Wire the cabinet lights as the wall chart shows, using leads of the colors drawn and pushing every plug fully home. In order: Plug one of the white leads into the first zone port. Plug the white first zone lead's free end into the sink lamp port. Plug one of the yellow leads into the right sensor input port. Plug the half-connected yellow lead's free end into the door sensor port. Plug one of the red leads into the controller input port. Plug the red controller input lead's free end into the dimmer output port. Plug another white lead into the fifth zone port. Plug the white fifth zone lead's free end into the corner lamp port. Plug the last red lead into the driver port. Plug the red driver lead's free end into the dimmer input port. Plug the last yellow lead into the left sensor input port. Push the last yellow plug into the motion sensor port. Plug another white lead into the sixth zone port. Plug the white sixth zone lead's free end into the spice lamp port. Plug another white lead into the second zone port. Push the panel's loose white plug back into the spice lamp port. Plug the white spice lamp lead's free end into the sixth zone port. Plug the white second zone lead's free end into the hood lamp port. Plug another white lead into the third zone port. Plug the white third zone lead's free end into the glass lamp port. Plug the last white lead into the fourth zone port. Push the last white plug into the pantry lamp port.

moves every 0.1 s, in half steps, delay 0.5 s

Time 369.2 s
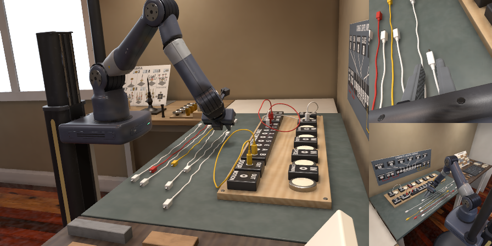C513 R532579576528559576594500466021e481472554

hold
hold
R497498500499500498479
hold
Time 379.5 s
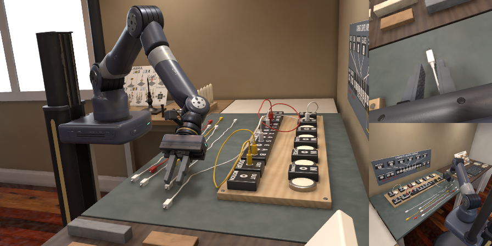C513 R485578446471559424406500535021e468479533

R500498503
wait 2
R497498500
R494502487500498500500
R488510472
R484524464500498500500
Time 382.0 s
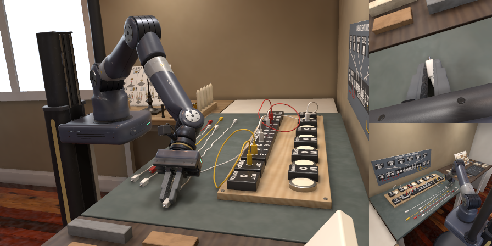C513 R482582436473559424406500534012e466485527

R572436522515534458500
R573442524515534458500
R569446522515534458500
R569452522515534458500
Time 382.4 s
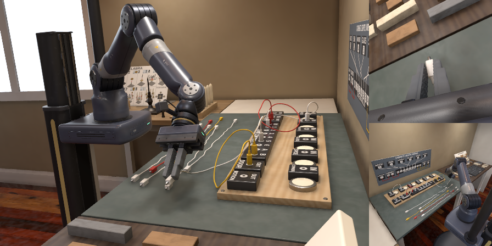C513 R488566438474570433415516550012e464475533

R570458523516534459500
R574468525516534459500
R576480524515532458500
R578490524515534458500
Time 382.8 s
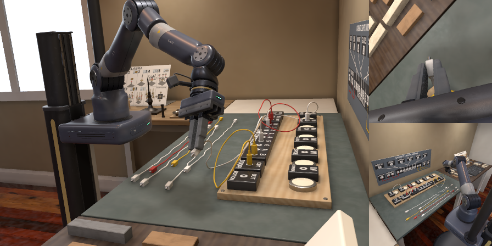C513 R506552444485585449442534574012e466473535

R578494524515534458500
R582498526513534459500
R582498526513534459500
R585500527515534458500
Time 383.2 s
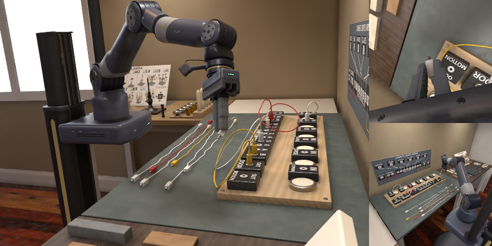C513 R523546449501592462474537589012e468476535

R588502527515534458500
R586516524515532458500
R579540516515532458500
R564564503513532459500
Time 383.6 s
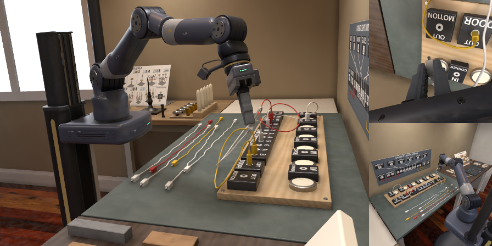C513 R541546455521593469510530595012e472481535

R545580495511528466500
R525576490508520475500
R515564490503510488500
R508544494
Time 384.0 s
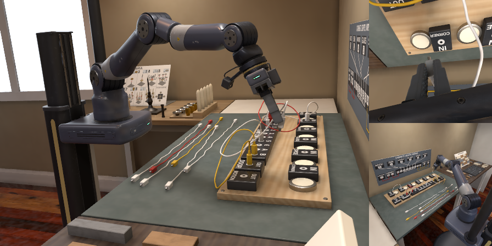C513 R559552459542586472539511591012e476486535

R505526496
R502512499
hold
R498498501
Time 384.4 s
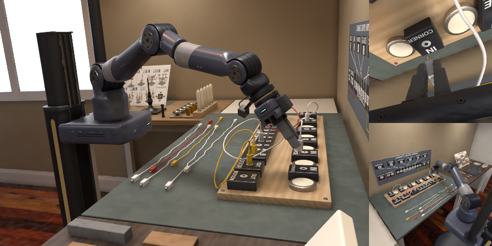C513 R565566457550581471551500586012e479495533

hold
hold
R498500501
R497502500
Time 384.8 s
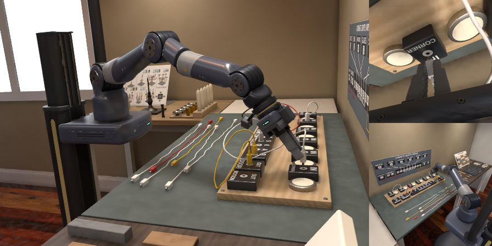C513 R566570456551581470551500586012e480499532

R497506500
R498508501
R498508501
R498508501
R497512502
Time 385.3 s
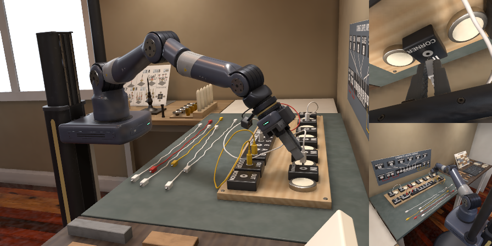C513 R566571456550581470551500586012e480499532

R497514502
R497518502
R497520502
R497524502
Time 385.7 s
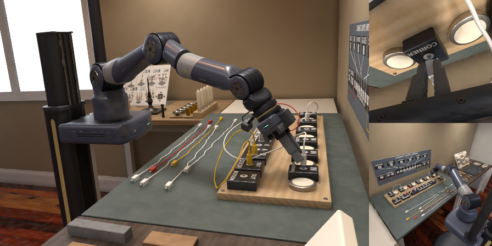C513 R566572456551581470551500586012e480500532

R497528502
R497526502
R497512502
R497508502
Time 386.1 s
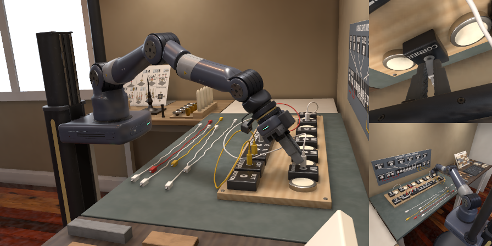C513 R566573456552580469551500586012e480500532

R497502502
R497500502
R497498502
hold
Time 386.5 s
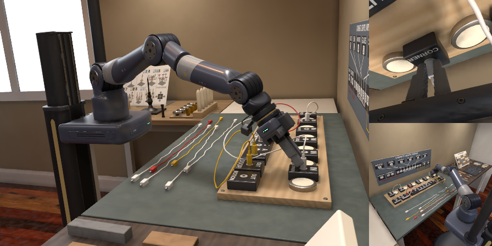C513 R566574456551580469551500586012e480501532

hold
R497498502500500500510
R497498502500500500509
hold
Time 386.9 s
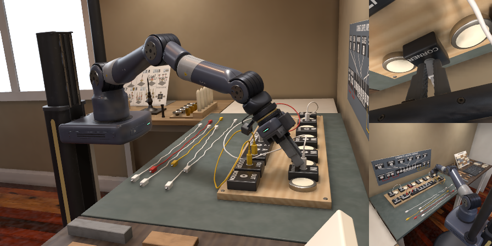C513 R566574456551581470551500586012e480501532

hold
R497492502
R492476506
R486454508500498503500
R480428511496490511500
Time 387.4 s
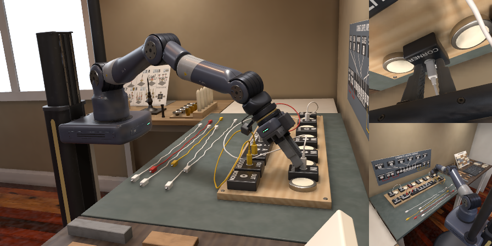C513 R565574456551581470551500586021e480501532

R473412517493482521500
R460400524489474532500
R445408534487468541500
R427436543487466544500
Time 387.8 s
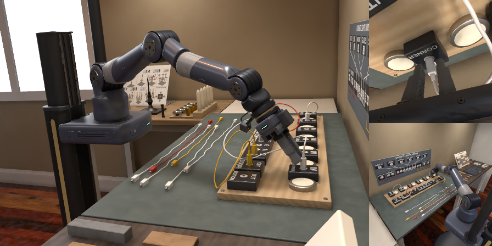C513 R564569457550581470551501586021e479496533

R415468550485466542500
R407490554485466542500
R410498554485466545500
R412502553485464545500
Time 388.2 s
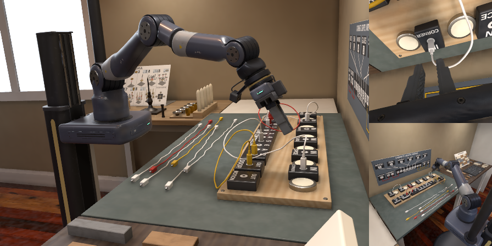C513 R556550462537588471532517593021e476482538

R415506550487464544500
R415514550487466544500
R416520549485466545500
R418526548485466545500
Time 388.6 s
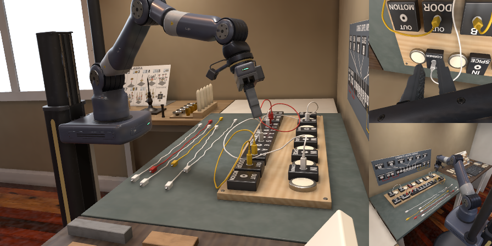C513 R535546474513593466495534594021e470466547

R418530548487466544500
R418534548487464544500
R418532548485466542500
R413534552484466544500
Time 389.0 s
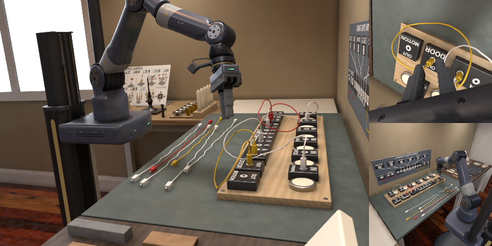C513 R517549484493590457460537584021e465456556

R412534553485466542500
R407538554487466544500
R409542550487468541500
R419550537488472536500
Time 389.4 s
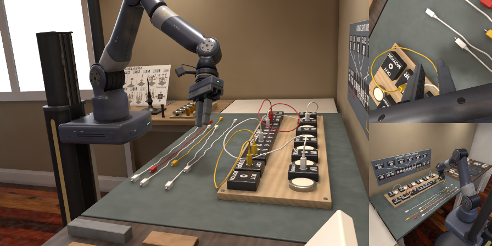C513 R499557494479580443430528566021e464452562

R432556521490478529500
R458552502495486517500
R475544492498494507500
R487530490
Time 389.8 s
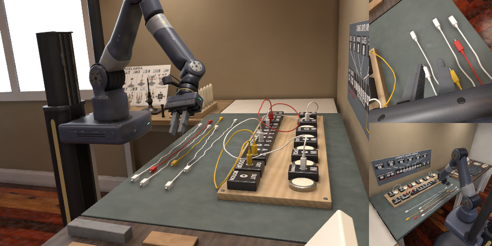C513 R482564504472567431412511546021e465451566

R494516492
R498506497
hold
hold
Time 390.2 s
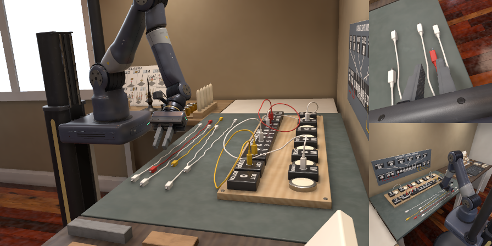C513 R472576505472559424406500535021e473459560

R493504485
R486510470
R484524461
R486532463500498500500
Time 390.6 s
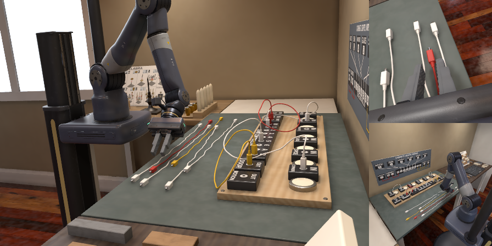C513 R472578505472559424406500535021e474461558

R488528472
R492518483
hold
hold
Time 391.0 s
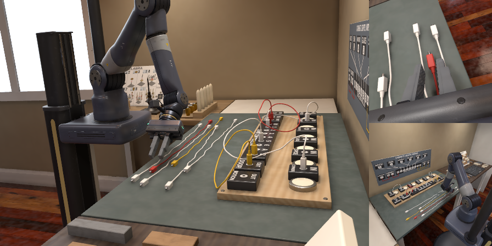C513 R469582498472559424406500535021e473464554

hold
R498500501500500500479
hold
hold
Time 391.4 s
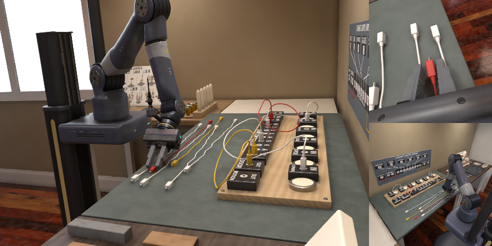C513 R468585495472559424406500534021e474468548

hold
hold
hold
R500488500
R500472500
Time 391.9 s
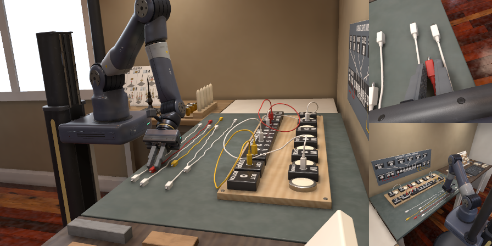C513 R468585495472559424406500534012e474468549

R505450506505500496500
R514428514511502494500
R532430536515502493500
R557446565519502492500
R577462587522502490500
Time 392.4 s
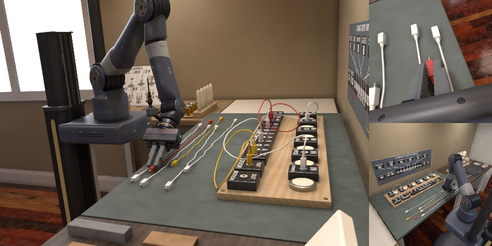C513 R468583495472559424406500534012e472466550

R583472595526504487500
R583478597527504486500
R582480599530502486500
R582480599530502486500
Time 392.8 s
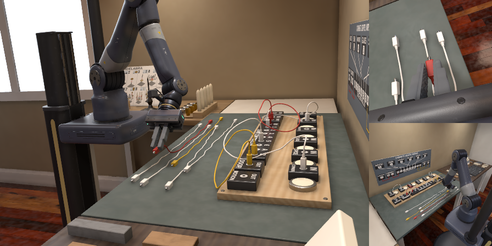C513 R475569503475568431406501535012e464452562

R583480600532504485500
R584480602532504485500
R583480600533504484500
R583478600533504484500
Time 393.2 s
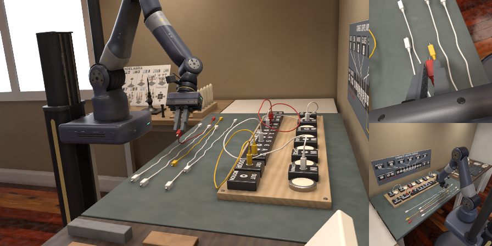C513 R495563527481584448407503538012e462446575

R584478602534504485500
R584480602534504485500
R587480599535504483500
R590480597535504483500
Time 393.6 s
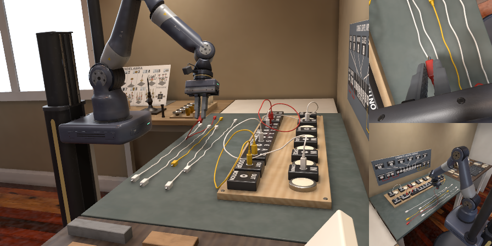C513 R511559546489594467409504540012e461444583

R591480594533504484500
R592480593533504484500
R592480590533504484500
R598480588532504485500
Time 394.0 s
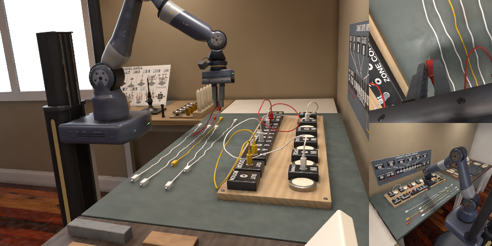C513 R532554571501600494410504544012e464445587

R603480584532504485500
R605486580530504486500
R607492573530504486500
R603514568528504488500
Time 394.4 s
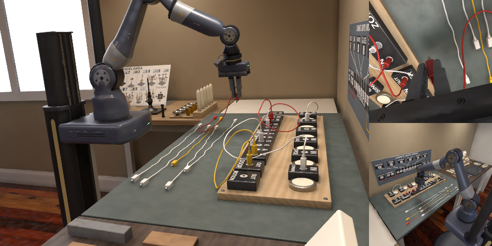C513 R552549591513598517412503547012e471449589

R592544560526504487500
R567568549521502488500
R539584536518502491500
R519580523512504493500
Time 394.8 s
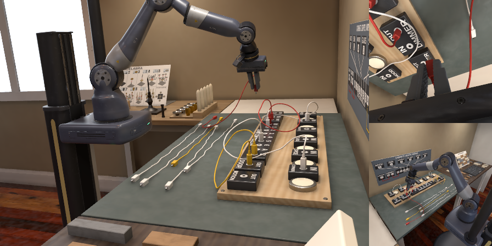C513 R575546608522590537413501549012e483459591

R510566515
R505546509
R501528504
R498514501
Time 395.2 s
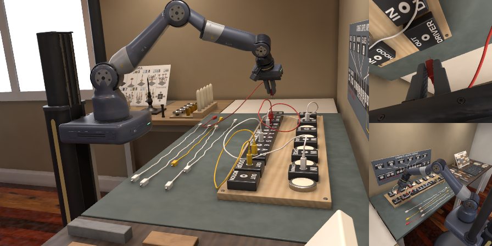C513 R587558618528583549413500550012e495473592

hold
hold
hold
hold
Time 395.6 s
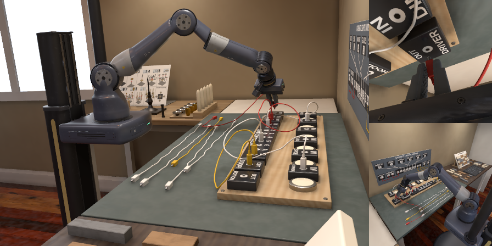C513 R589569621530581550414500551012e498479593

hold
R498498497
hold
R498498497
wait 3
R497502500
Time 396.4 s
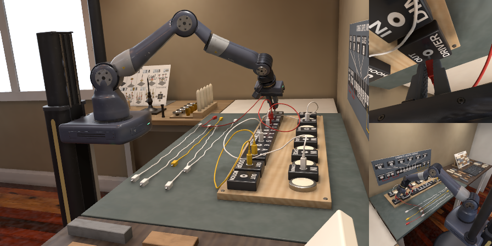C513 R589570620530581550414500551012e499480593

R496506501
R496510501
R497510500
R497510500
R496512498
R496514498
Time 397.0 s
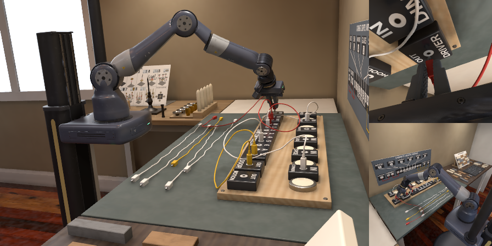C513 R589571620530581550414500551012e499480593

R496516498
R496520498
R496522498
R496524498
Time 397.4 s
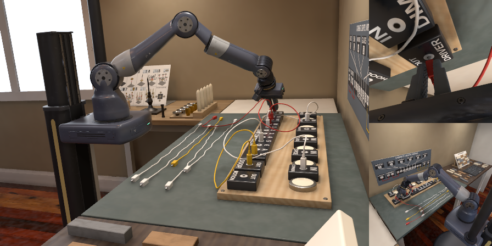C513 R589572621531581550414501551012e499481593

R494514499
R496510498
R496506498
R496502498
